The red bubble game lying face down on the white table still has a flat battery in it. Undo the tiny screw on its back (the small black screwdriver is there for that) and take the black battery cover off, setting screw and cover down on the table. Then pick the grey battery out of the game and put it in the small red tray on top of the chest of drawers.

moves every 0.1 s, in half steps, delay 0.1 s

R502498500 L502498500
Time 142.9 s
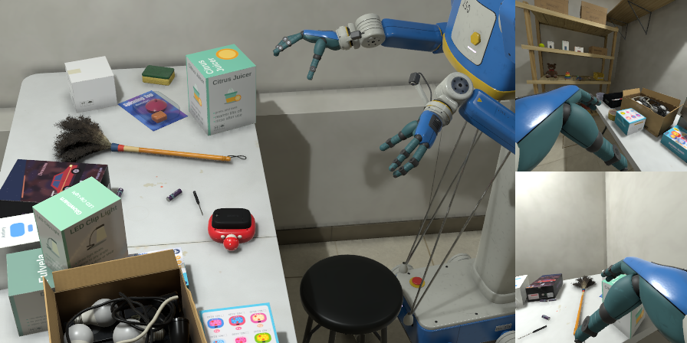C537 R523767726437562452424467557096t515488623i521606624m504606625e649764763 L572760609423562483494520598096t515512623i521394624m504394625e679766613

B495502499
B484507495
B470514491
B459519488
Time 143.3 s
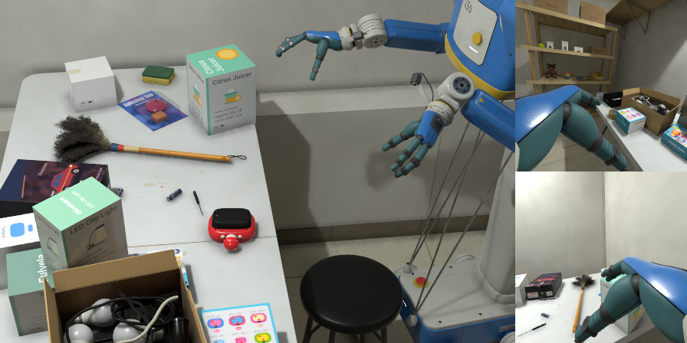C537 R527768727438562453425468558096t515488623i521606624m504606625e652764763 L574760609424563483495520598096t515512623i521394624m504394625e682766612

B452522486
B452521486
B459518489
R492502500 B472512492
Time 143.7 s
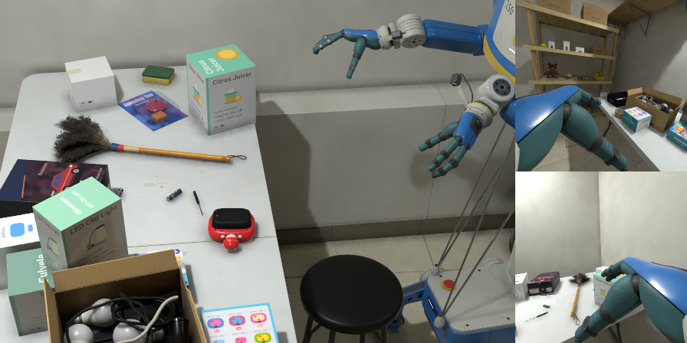C537 R553766727435561455427467560096t515488623i521606624m504606625e676764759 L596759607422562486499520598096t515512623i521394624m504394625e700766607

B488506496
B498505499
B502512499
B502524497
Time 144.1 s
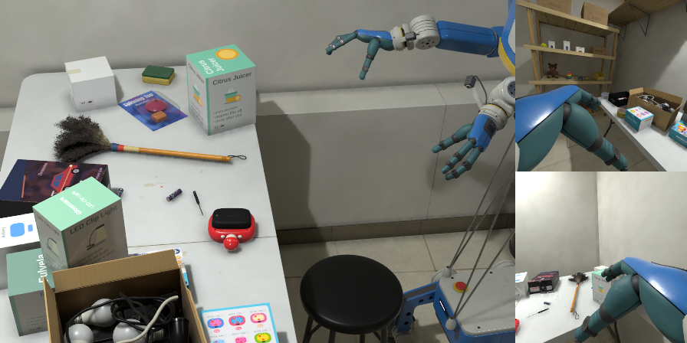C537 R558767727435561456428467561096t515488623i521606624m504606625e685764756 L600760606422562487500520598096t515512623i521394624m504394625e707766604

B502536496
B503545496
B503553495
B503558494
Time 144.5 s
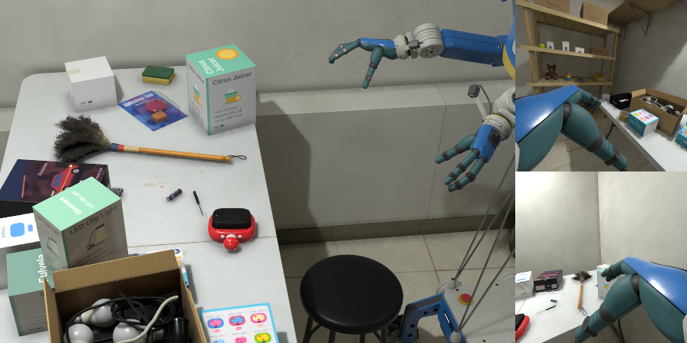C537 R560767713434561456429468562096t515488623i521606624m504606625e687764742 L601759593422562488501520598096t515512623i521394624m504394625e708766590

B503562493
B503565493
B503567493
B504567493
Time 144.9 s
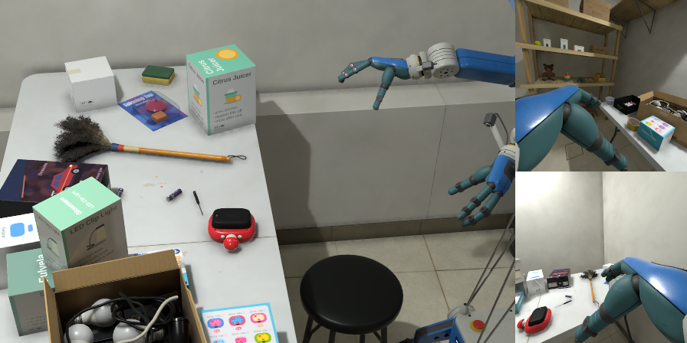C537 R564767687433562458430467563096t515488623i521606624m504606625e692764716 L602760566422562490503520598096t515512623i521394624m504394625e710766563

B504565493
B503562493
B502557494
B502550495
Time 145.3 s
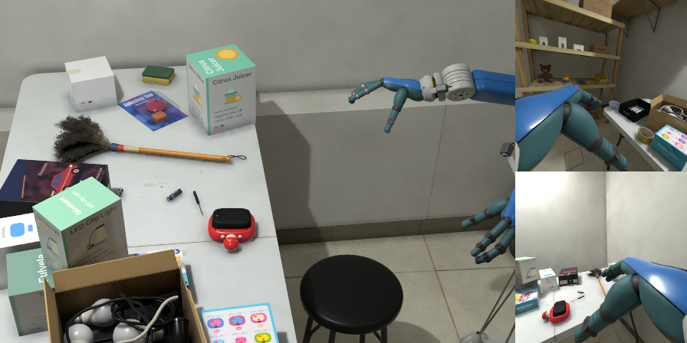C537 R568767662432562460431467565096t515488623i521606624m504606625e697764688 L604760539422562492505520598096t515512623i521394624m504394625e711766535

B502541496
B502532497
B501523497
B501512498
